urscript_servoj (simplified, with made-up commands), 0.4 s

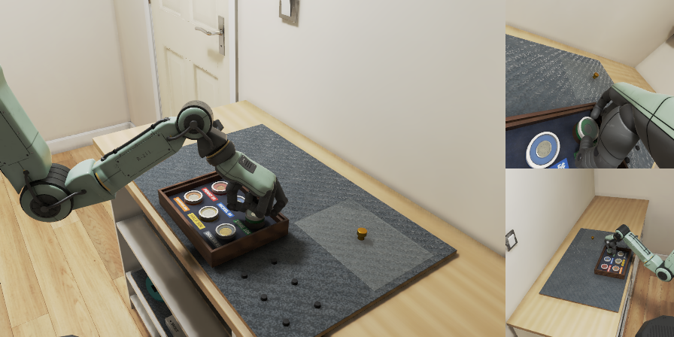R joints 32 10 111 -15 -87 21, 518 -319 58, 0 0 -100, 54 -84 0, 23, tips 22 27 129, 23 84 131, 8 54 77, -14 51 69. Torso joints 620. Base. Camera -34 -903 674, 58 62 -52, 74 -67 1
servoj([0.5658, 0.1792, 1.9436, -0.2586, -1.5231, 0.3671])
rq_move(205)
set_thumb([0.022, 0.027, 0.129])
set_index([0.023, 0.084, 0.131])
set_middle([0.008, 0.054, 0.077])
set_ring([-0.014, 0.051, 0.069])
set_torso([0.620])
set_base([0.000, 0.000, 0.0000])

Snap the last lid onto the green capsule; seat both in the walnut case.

servoj([0.5650, 0.1641, 1.9143, -0.2601, -1.4805, 0.3790])
rq_move(237)
set_thumb([0.022, 0.032, 0.128])
set_index([0.023, 0.079, 0.129])
set_ring([-0.014, 0.052, 0.068])
set_base([0.000, 0.000, -0.0001])
